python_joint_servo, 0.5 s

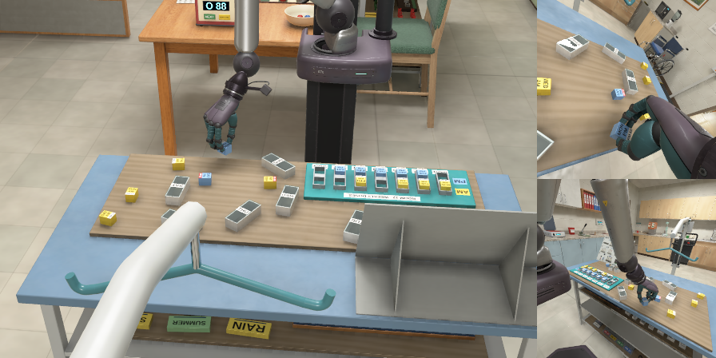R joints 76 47 32 124 22 -24 -48, 378 -293 74, 0 -1 -100, 81 -58 0, 21, tips 15 26 124, 24 63 126, 6 63 125, -10 40 61, -21 39 55. Torso joints 722. Base. Camera 1992 24 1037, -83 -10 -55, -11 99 0
arm.servo_j([1.331, 0.824, 0.560, 2.161, 0.381, -0.411, -0.835])
arm.gripper.move(0.021)
arm.move_thumb(0.015, 0.026, 0.124)
arm.move_index(0.024, 0.063, 0.126)
arm.move_middle(0.006, 0.063, 0.125)
arm.move_ring(-0.010, 0.040, 0.061)
arm.move_little(-0.021, 0.039, 0.055)
torso.move(0.722)
base.move(0.000, 0.000, 0.000)

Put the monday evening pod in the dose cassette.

arm.servo_j([0.987, 0.715, 0.642, 2.375, 0.825, -0.743, -0.670])
arm.gripper.move(0.006)
arm.move_thumb(0.017, 0.038, 0.121)
arm.move_index(0.023, 0.055, 0.124)
arm.move_middle(0.006, 0.058, 0.123)
arm.move_ring(-0.010, 0.041, 0.057)
arm.move_little(-0.021, 0.040, 0.052)
